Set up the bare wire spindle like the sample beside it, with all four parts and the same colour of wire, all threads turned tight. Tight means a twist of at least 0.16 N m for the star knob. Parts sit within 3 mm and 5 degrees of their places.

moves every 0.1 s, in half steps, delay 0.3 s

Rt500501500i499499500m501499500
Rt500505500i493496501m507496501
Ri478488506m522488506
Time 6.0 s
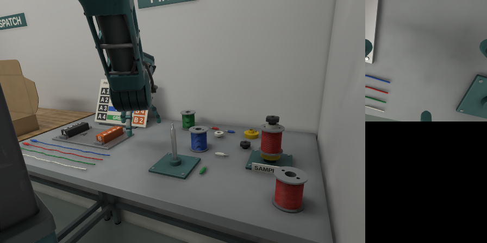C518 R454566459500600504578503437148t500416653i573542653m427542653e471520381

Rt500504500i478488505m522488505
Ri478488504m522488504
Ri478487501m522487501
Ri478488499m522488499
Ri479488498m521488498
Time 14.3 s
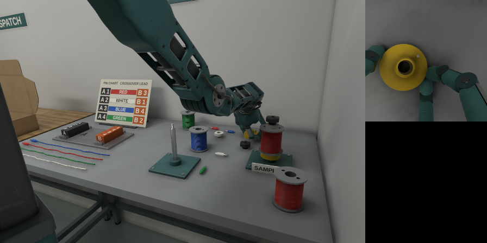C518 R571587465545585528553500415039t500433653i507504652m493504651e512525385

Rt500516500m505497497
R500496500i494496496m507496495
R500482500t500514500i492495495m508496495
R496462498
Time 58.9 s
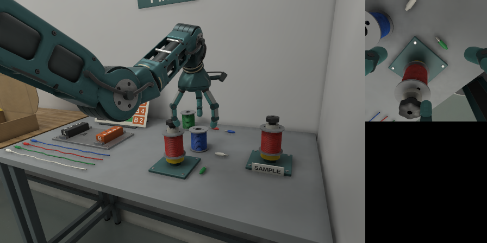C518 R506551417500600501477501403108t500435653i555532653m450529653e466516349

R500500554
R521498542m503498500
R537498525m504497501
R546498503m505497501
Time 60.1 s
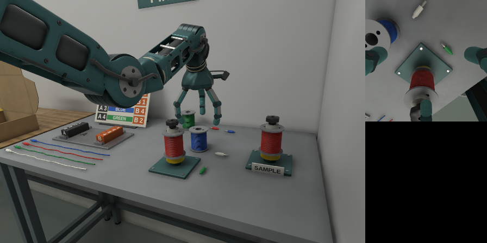C518 R511551421500600501476501403107t500435653i555532653m451529653e470510353

R460502534m494503500
R477500531m498501500
R492500516m501499500
hold
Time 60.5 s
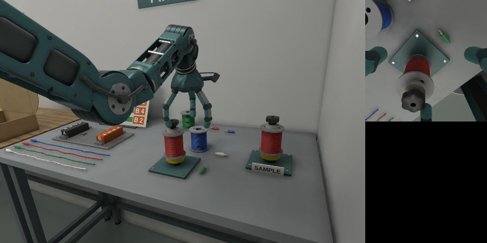C518 R502551419500600500478500402114t500435653i555532653m442533653e465516350

R503498499m503498500
R504500500
R505502516
R509504536m504498500
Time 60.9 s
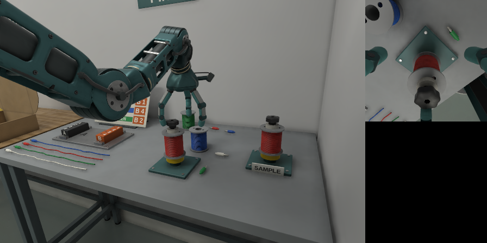C518 R500551422500600500478500403115t500435653i555532653m441534652e464515352

R520502539m506497500
R535500529m508496501
R546500507m509495501
R547500486m510494501
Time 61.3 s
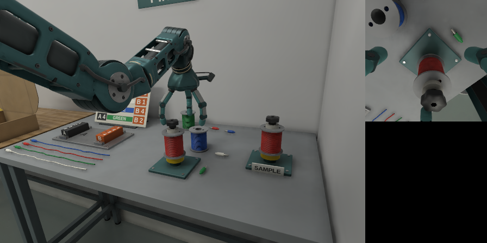C518 R501552427500600500477500403116t500435653i555532653m439535652e464512354

R541500463m510494501
R526502444
R502504443
R479504453m497502500
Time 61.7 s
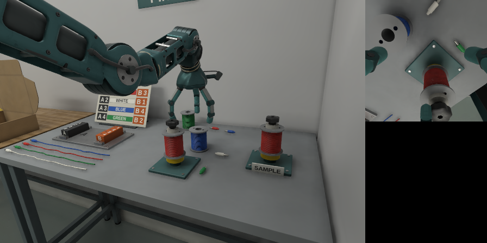C518 R509551428500600500476500403109t500435653i555532653m449529652e469506356

R463502477m495503500
R455502495m494504500
R453502517m491505500
R460502536m490506500
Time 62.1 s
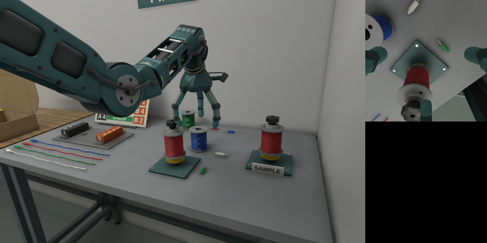C518 R509552418500600501477501403106t500435653i555532653m452528653e469513351

R471500557m489506500
R493500562
R519500548
R537500523m502499500
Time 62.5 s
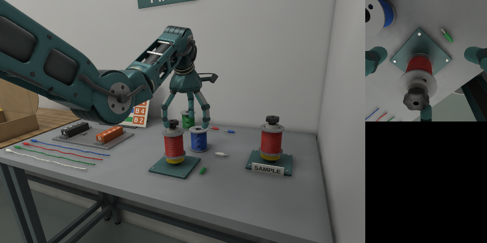C518 R500552422500600500479500402116t500435653i556532653m440535652e464515352

R547498501m503498500
R544498484m505497500
R540498464m509495501
R532498442m510494501
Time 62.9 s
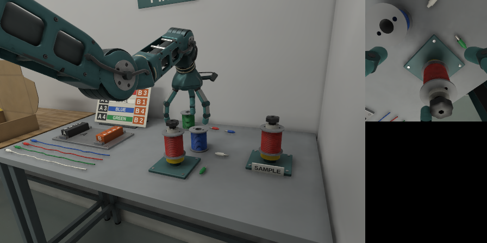C518 R504552430500600500477500403118t500435653i556532653m437536652e466508356

R511502429m505497500
R485504441499494502500m498501500
R462502469m494503500
R450502497m495503500
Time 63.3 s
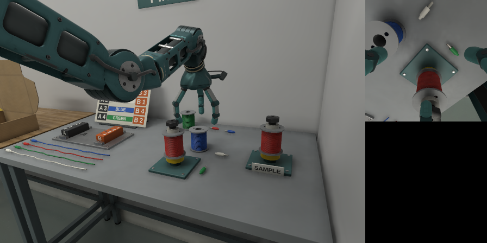C518 R511551424501600500475501403107t500435653i556532653m451528653e470508354

R452502520
R460502534m494503500
R477500531m498501500
hold
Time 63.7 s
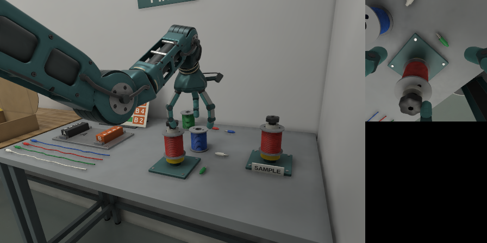C518 R505552417500600500477500403110t500435653i556532653m448530653e466516349

R500500504m502499500
R503500499m502499500
Rm503498500
R502500501
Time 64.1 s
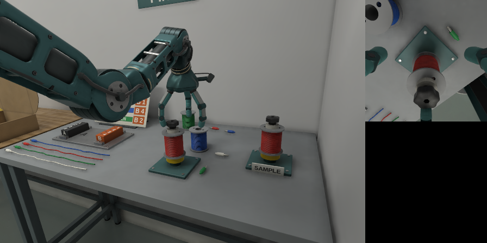C518 R500552422500600500477500403115t500435653i556532653m441534652e464516352

R503502515m504498500
R505502530
R512502533m505497501
R523502530m507496501
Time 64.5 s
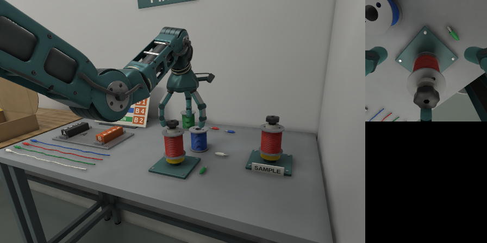C518 R500552422500600500477500403114t500435653i556532653m441534652e464516352

R533500519
R538500506m508495501
R539500490m509495501
R540500478m509495501
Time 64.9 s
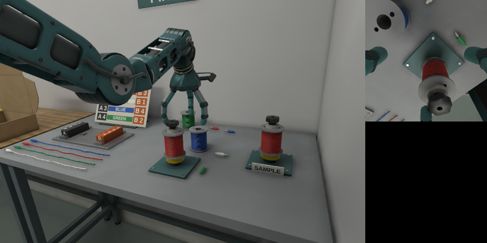C518 R503552429500600500477500403116t500435653i556532653m440535652e466508356

R543502473
R541504472
R526500462m498501500
R502500447m496503500
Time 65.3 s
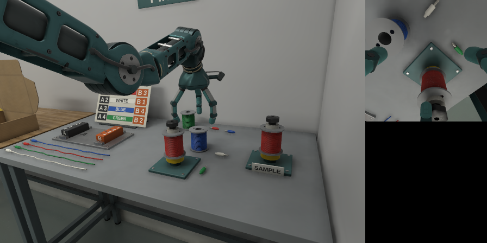C518 R510552428500600500476500403109t500435653i556532653m449530653e469505356

R473502439m495503500
R453500443
R432500461
R418500485
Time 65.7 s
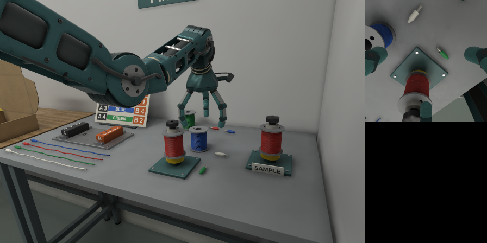C518 R513552417500600501477501403111t500435653i556532653m446531653e470513349

R408502523
R416502547
R446500540
R480500517
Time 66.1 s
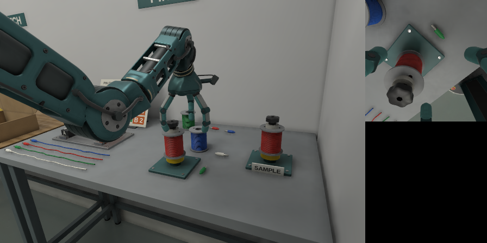C518 R499552413500600501477501403112t500435653i556532653m444532653e463522345

hold
hold
hold
hold
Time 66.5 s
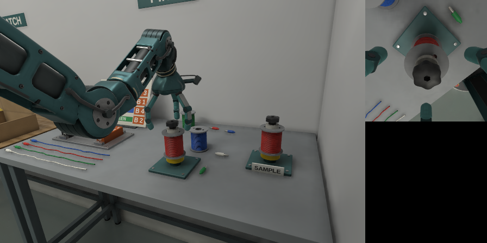C518 R490553419500600500477500403112t500435653i556532653m444532653e457522349

R499500502500472500500t500507500i496498500m504498500
R500500500500442500500t500513500i491495500m509495500
R503500499500428500500t500513500i491495500m510494500
R501500498500428500500t500508500i490494500m510494500
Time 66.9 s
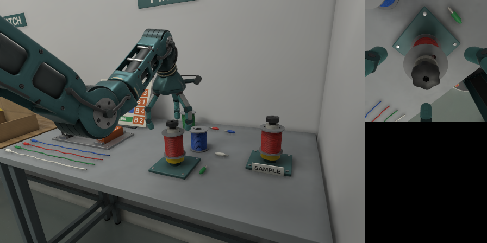C518 R490553419500600500484500401111t500436653i555532653m445532653e458522349

R501500498500430500500i490494500m510494500
R500500500500430500500t500502500i490494500m510494500
R500500500500430500500t500504500i490494500m510494500
R500498500499434502500t500509500i489494500m511494500
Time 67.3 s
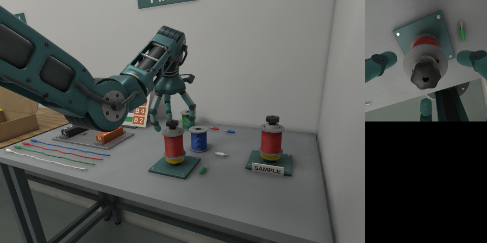C518 R490552419500600500528500404087t500449653i545526653m455526653e462519349

R500498500499456502500t500512500i495497500m505497500
Rt500512500i495497500m505497500
Rt500503500i495497499m505497499
R500500500t500508498i485491496m515492496
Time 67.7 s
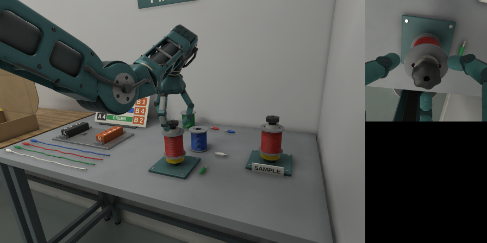C518 R490552419500600500569500428065t500455653i534519653m467519653e467513352

Rt500504500i496498500m503498500
Rt500510500i495497500m505497500
Rt500510501i503502502m505497502
Rt500512500i502501500m509495500
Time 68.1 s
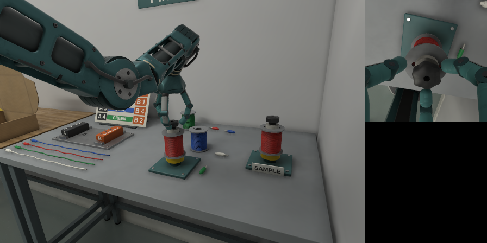C518 R490552419500600500571500430042t500466652i524514651m477513651e467511353

Rt500507500i498499500m501499500
Rt500505497i489494496m508496495
Rt500509495i483490493m514492492
Rt500508495i486492494m513492493
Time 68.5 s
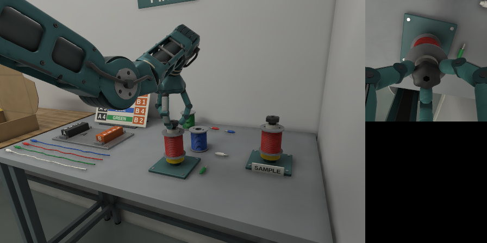C518 R490552419500600500571500430037t500475653i526515652m479512653e467511353

R500500500500504500500t500510495i485492493m515491492
R500498500500530500500t500512494i483490492m517490491
R500498500500558500500t500512495
R500498500501574498500
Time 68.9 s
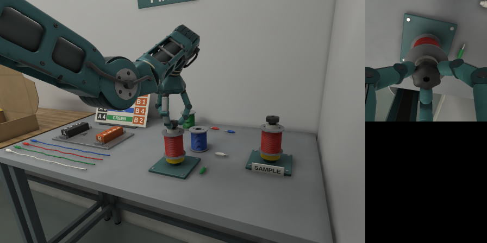C518 R490553419500600500571500430033t500475652i522513651m479512652e467511353

R500498500501574498500
R500498500502560501500t500513495i482490492m518489491
R500498500502544501500t500515494i480489490m520487489
R500498500500536500500t500517492i477487488m523486487
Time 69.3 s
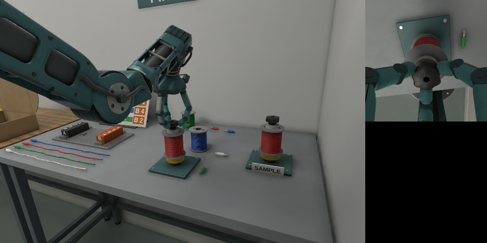C518 R490553419500600500537499407033t500475651i522513651m479512651e464516351

R500498500500534500500t500518492i476487487m524485486
R500498500500534500500m524485486
R500498500500534500500m524485486
R500498500501534498500m523485486
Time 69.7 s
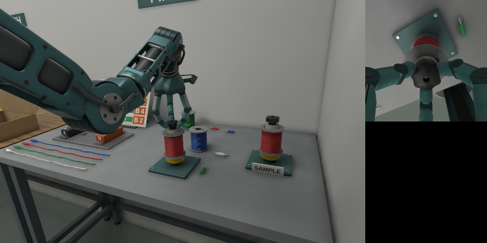C518 R490553419500600500507500400032t500476651i521512651m479512651e461520349

R500498500501532498500m523485486
R500498500500522500500m523485486
R500498500500512500500i476487487m523485486
Ri476487487m523485486
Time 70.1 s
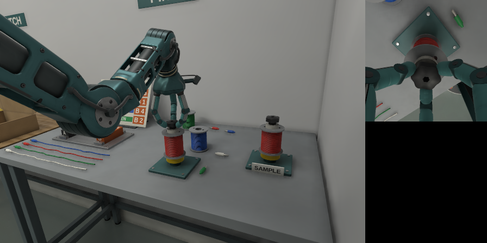C518 R490553419500600500485500401032t500476651i521512651m480512651e459522349

Rm523485486
Rm523485486
Rm523484486
Rm523484486
Rm522484486
Ri476487486m522484486
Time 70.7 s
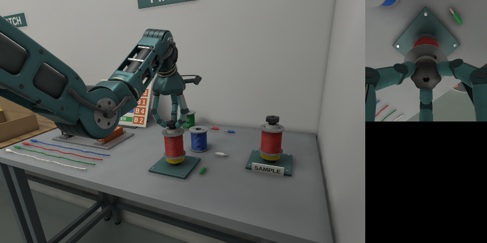C518 R490553419500600500479500402032t500475651i521512651m479512651e458522349

Ri476487486m522484486
Ri476487486m522484486
Ri476487486m522484486
Rt500509496i487493494m512491494
R500496500t500499500i499500500m501500500
Ri501500500m499500500
Rt500499500i501501500m499501500
Rt500499500i501501500m499501500
Rt500498500i502501500m498501500
Rt500490500i508505500m492505500
Rt500485500i513507500m487508500
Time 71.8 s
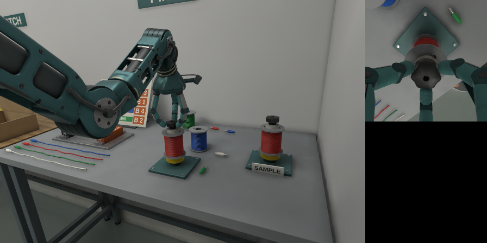C518 R490552419500600500478500403038t500473652i524514652m477513652e458522349

Rt500484500i514508500m485508500
hold
hold
hold
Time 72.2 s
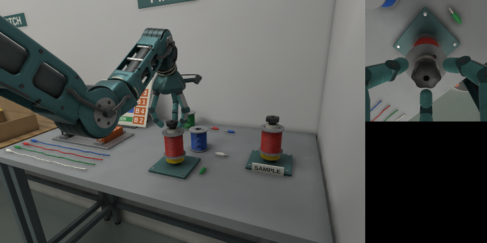C518 R490552419500600500477501403058t500462652i532519652m468518652e458522349

R501498498
hold
R498486499
R498468499
R495456493500496491500
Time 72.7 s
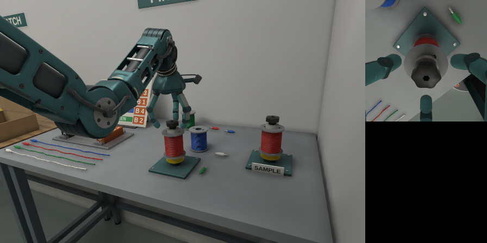C518 R490552419500600500477500403074t500455652i539523652m461523652e458522349

R488456483497490479500
R483462476497484471500
R480468472497482467500
R480474472498482465500
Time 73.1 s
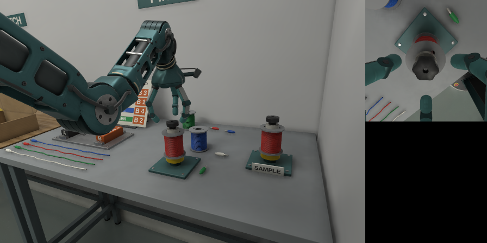C518 R490545418505600501479502402074t500455652i539523652m461523652e456522350

R480478472498484465500
R483478471498484465500
R483478471498482465500
R482478473497482467500
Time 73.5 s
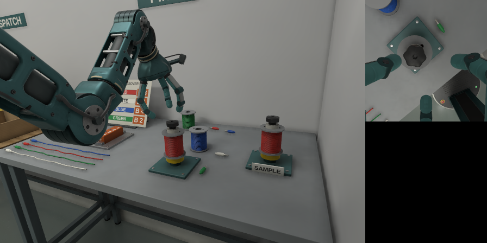C518 R487539413525597501490503401074t500455652i539523652m461523652e451526348

R482478473496484469500
R485482477497486471500
R488486483497490479500
R494492490499494488500
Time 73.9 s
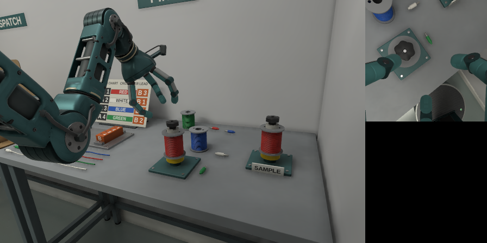C518 R483534407550586505505502400074t500455652i539523652m461523652e442533342

R499496497500498496500
hold
hold
hold
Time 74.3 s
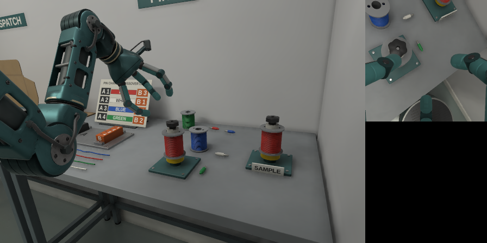C518 R482531404561579507512500401074t500455652i539523652m461523652e439535339

hold
hold
R500502500
hold
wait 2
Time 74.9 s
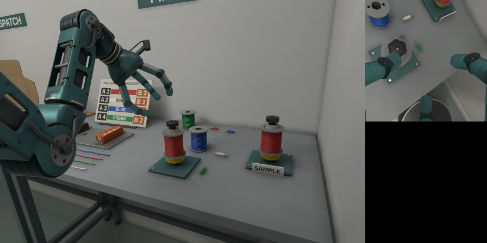C518 R482531404561579507512500401074t500455652i539523652m461523652e439535339

hold
hold
hold
hold
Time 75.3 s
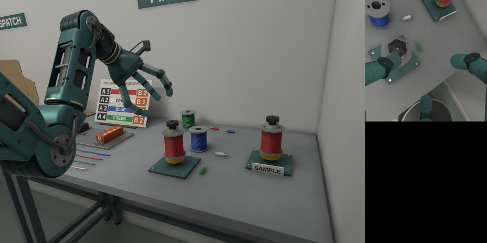C518 R482531404561579507512500401074t500455652i539523652m461523652e439535339

hold
hold
hold
hold
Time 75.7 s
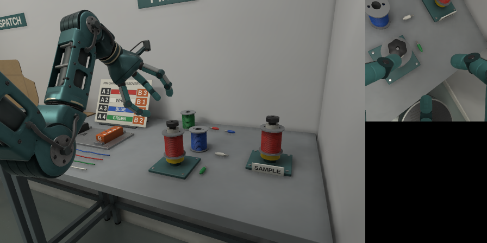C518 R482531404561579507512500401074t500455652i539523652m461523652e439535339

hold
hold
hold
hold
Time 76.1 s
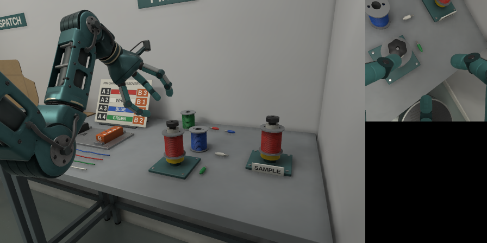C518 R482531404561579507512500401074t500455652i539523652m461523652e439535339

done
